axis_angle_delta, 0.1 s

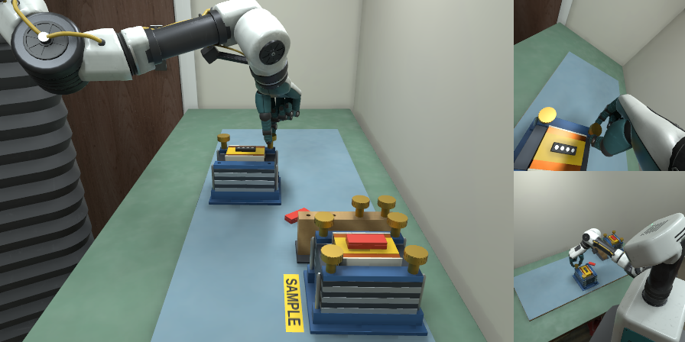R 493 -408 123, 0 0 -100, 71 70 0, 10, tips 15 29 125, 16 63 126, 7 45 69, -10 42 62, -22 41 56. Base. Camera 97 -1089 398, 43 80 -41, 88 -48 -1

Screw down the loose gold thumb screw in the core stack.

position: -0.1 0.0 0.0; rotation: -0.76 0.30 -0.58 0.1; gripper: 1.2; thumb: 0.2 -0.3 0.0; index: -0.2 0.4 0.0; middle: 0.0 0.0 -0.1; ring: 0.0 0.0 0.0; little: 0.0 0.0 0.0
base: 0.0 0.0 0.0
